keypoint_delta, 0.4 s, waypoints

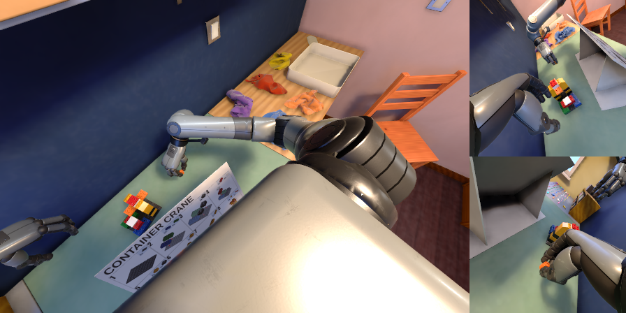R -222 631 303, -2 100 -1, -54 -2 -84, 7, tips 16 32 124, 24 57 126, 6 55 124, -13 42 56. L -454 488 30, 3 100 0, -44 1 -90, 50, tips 17 -13 124, 27 -80 124, 6 -80 125, -13 -40 67. Base. Camera 737, 0 86 51, 100 0 0

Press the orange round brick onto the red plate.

R489401491498500490502500503t502517495i499488496m500495497r500501500 L500500500498500496502500504t500500499i500500500m500500500r500500500 B500500500
